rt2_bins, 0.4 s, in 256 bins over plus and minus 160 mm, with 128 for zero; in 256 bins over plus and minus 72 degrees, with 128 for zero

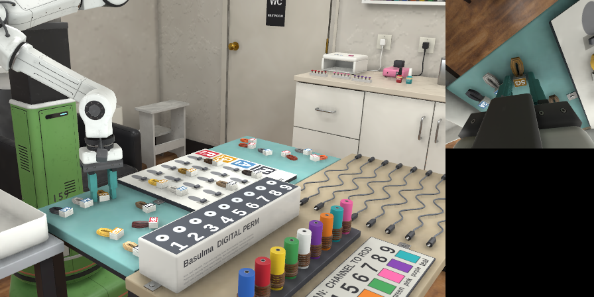R 591 -245 15, 0 0 -100, 39 92 0, 36. Base. Camera 1502 -888 494, -60 73 -31, 77 64 2

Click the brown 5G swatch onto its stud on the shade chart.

0 128 128 127 128 128 128 254 128 128 128
